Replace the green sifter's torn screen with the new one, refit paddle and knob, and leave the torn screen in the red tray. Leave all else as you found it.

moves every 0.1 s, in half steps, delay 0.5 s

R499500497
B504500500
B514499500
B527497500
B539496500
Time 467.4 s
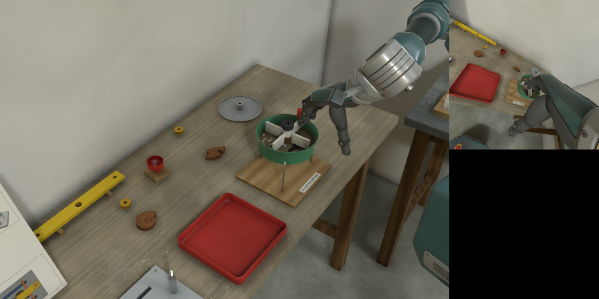C540 R544653443501600499439501579096t515488623i521606624m504606625r487607622l472604602e610608489

B545496500
B546496500
B540496500
B530497500
B516498500
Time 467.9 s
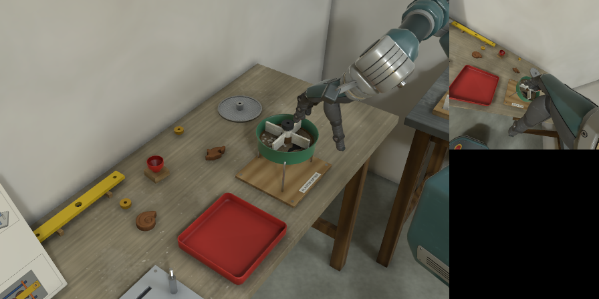C540 R539653450500600500439501579096t515488623i521606624m504606625r487607622l472604602e605608497

hold
hold
hold
hold
R496502503
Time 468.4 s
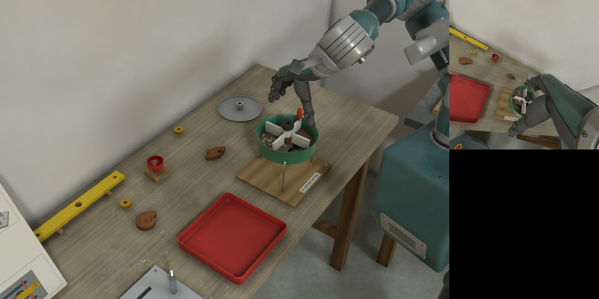C540 R529653467501600499439501579096t515488623i521606624m504606625r487607622l472604602e595607512

hold
hold
hold
hold
R499500497r500498500
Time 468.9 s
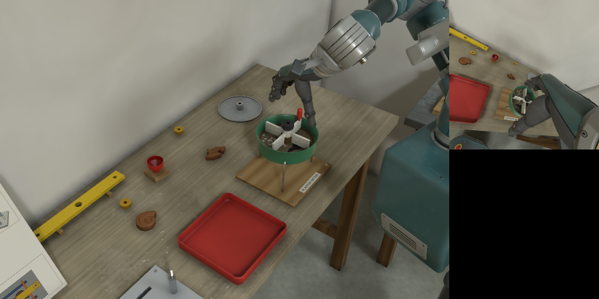C540 R530653466501600499439501579096t515488623i521606624m504606625r487607622l472604602e596608512

Ri501500500m501500500r500475500l501490505
Ri502500500m502500500r501445484l504460505
Ri502500500r502441459l507438483
Rr502463446l506449456
Rr501488463l503476456
Rl500498474
Rr501500496l500500494
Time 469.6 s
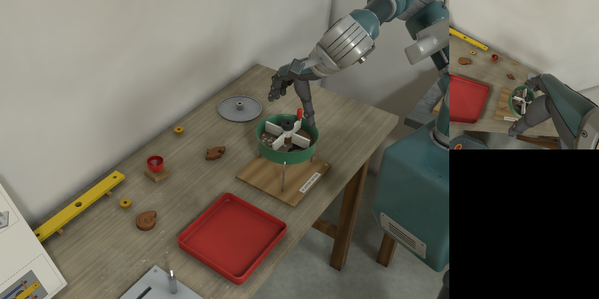C540 R530653466501600499439501579096t515488623i522605624m504606625r487590622l472598606e596608512

R500500500500504500500t500503501i500494501m500497500l500501497
R502504508500516500500t500509501i500488501m500491500e509482491
R503510520502532501500t500511501i501486501m500488500e517462477
R504514534502554501500t500511500i501488500m500488500e524434454
R506518544500574500500t500512500i500489500m500488500e515434442
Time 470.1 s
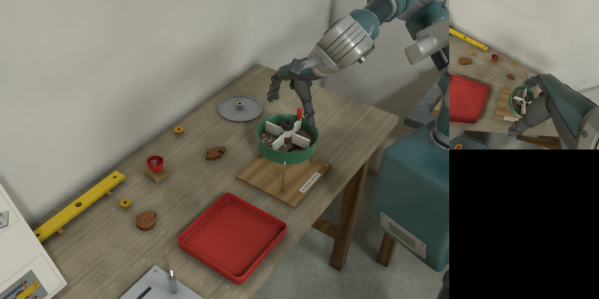C540 R530653466501600499439501579096t515488623i523606624m506606625r490540568l478539562e596608512

R508520549500588500500t500512500i500489500m500488500e501438435
R508522549500594500500t500514500i500489500m501488500e482464445
R507520547502594501500t500512500i500495500m501489500e470486463
R508522545502594501500t500504500i500496500m500495500e463504480
R506524544500594500500t500502500m500496500e460512490
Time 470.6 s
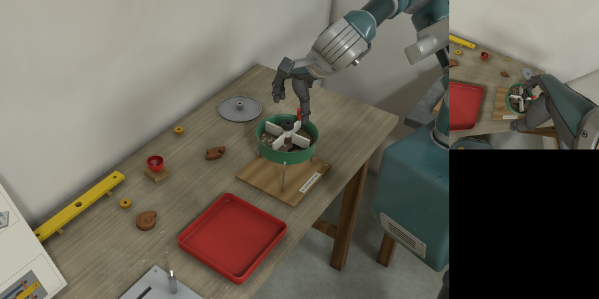C540 R530655472500600500463500593074t515501624i524588626m506593625r490540566l478539560e599597504

R506524544500596500500t500504499i500496499m500497499l501500499e463518496
R507526542500596500500t501523495i499488498m500488497r500500498l501500497e468524505
R509528543500594500500t500503500i500498500m500498500r499500500l500500499e473528513
R509530543500594500500t500495501i500503501m500503501l500500501e478530520
R507534542500594500500r500500501e482534525
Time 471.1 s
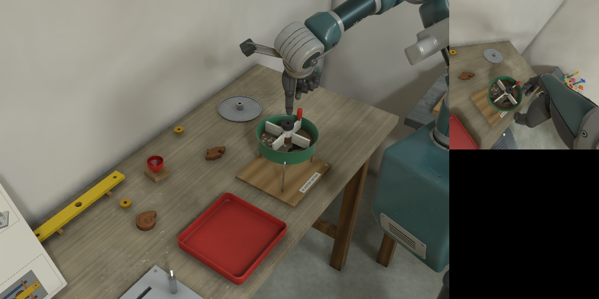C540 R532661484500600500542500591046t515516624i524577626m506577625r490540566l478539560e593593496

R505540537500588500500i500503500e489542537
R505546530500576500500
R504542518500550500500
R502534505502524501500
hold
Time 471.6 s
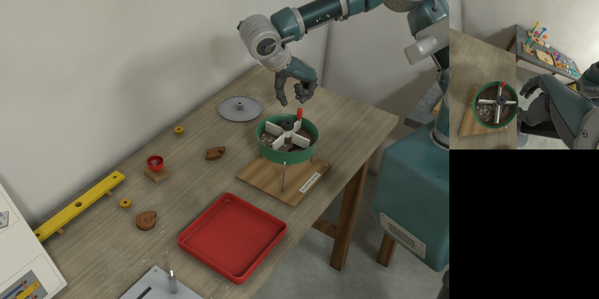C540 R534668496500600500595500530037t515521624i524573625m507574625r490540566l479539559e587600499

R500506496
hold
hold
hold
hold
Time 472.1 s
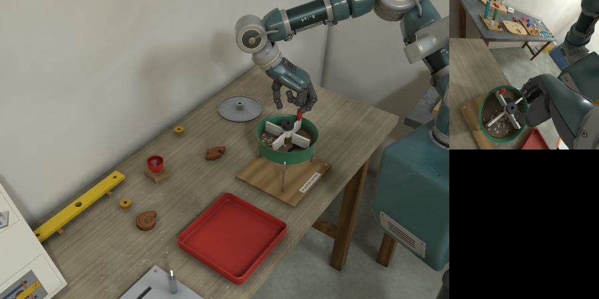C540 R535678501500600500599500484041t515518624i524575625m507575625r490540566l479539560e586606505

hold
R500498496
R501498494
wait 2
R499498497
hold
R497502496
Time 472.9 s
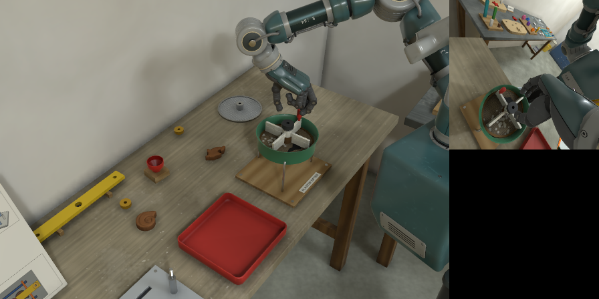C540 R535678501500600500599500484041t515518624i524575625m507575625r490540566l479539560e586606505

R496516495
R492530494
R494544494
R497550496t500504500i500497500m500497500
R501546498t500506500i500495500m500495500
R501536498m500495500
R499518497t500504500i500495500m500495500
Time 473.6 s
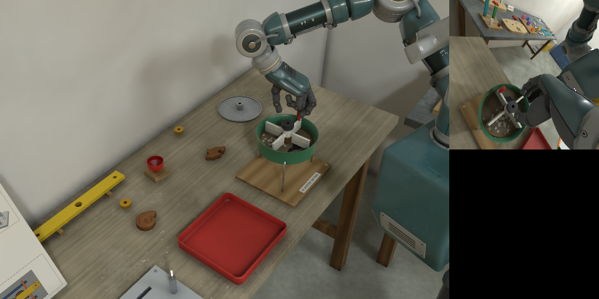C540 R534681501500600500599500484041t515518624i524575625m507575625r490540566l479539560e585608505

Rt500504500i500495500m500495500
Rt500499500i500495500m500495500
Ri501500500m500495500
Ri500501500m500495500
Rm500495500
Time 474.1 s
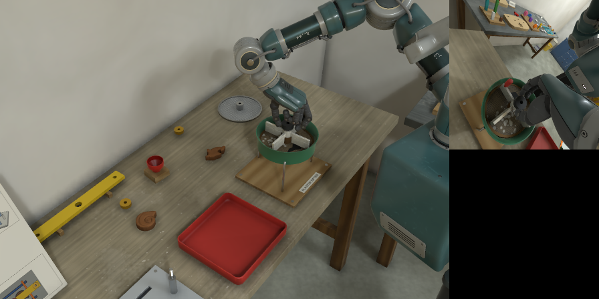C540 R534691501500600500599500484031t515524624i524570625m506570625r490540566l479539560e582612507

Rt500508499i499495499m500497499l500500499
R499500497500494500500t501517496i499490498m499493497r500500497l500500497
R499500497500466500500t501519495i499490497m499492496l501500497e494494490
R501500498500438500500t501521494i499489497m499490495r500500497
R501498498500422500500t501524492i498487496m500490495r500500497l501501497
R500498500501416498500t499527490i498484495m500489495r500500497
R499498502503406499500t500529489i497482494m500489495r500500497l500500498e514478491
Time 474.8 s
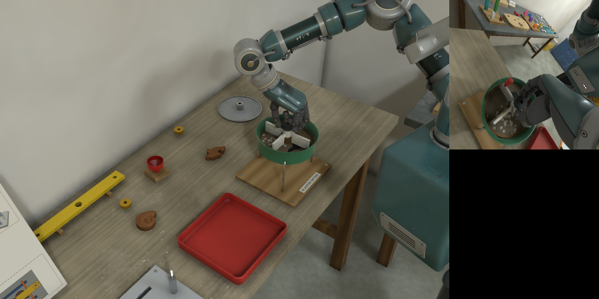C540 R534690500500600500599500484025t515525624i524567625m507563626r490540566l479539559e582612507

R498498504502394501500t499531487i497479493m500488494r500500497l500500498
R497498505502386501500t497532486i498478492l500500498
R495498504502384501500t495531486i499477491r500501497l500501498e552476517
R492496502502384501500t495531486l500501498
R492498498502394501500
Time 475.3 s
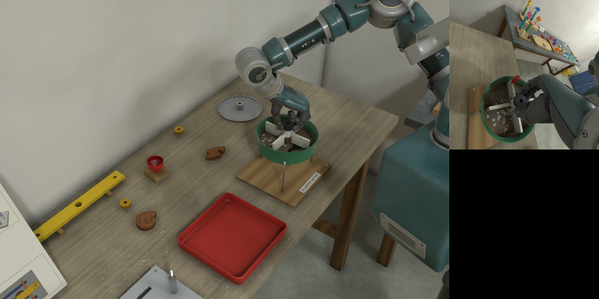C540 R534691500501600499592500540019t519529623i524567625m505559624r490540561l479540555e583609505

R494496494502432501500t505530487i496479493m501486493r499501499l500501499
R495496493499472502500
R495496493499494502500t509530488i495480493m500484493r499502499
R493498492
hold
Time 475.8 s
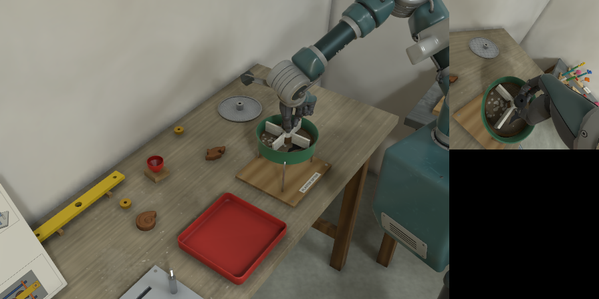C540 R534691501501600500519500598018t511530623i526566625m505561624r491541557l479541552e596604509

Rt511530487i495479492m500483492
hold
hold
Rt511529488m499484492
R492496494t505515496i498490497m499492497
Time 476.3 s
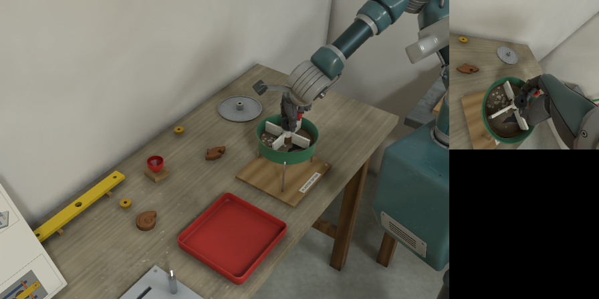C540 R534691501500600501498499600018t509531623i525566625m506562625r490543556l478542551e599604510

Rt499500500i500499500m500500501
Rt499499500i500501500m501501500
Rt500499500i500501500m501501500
Rt501498500i500501500m501501499
R497498494t501497500i500502500m501501499
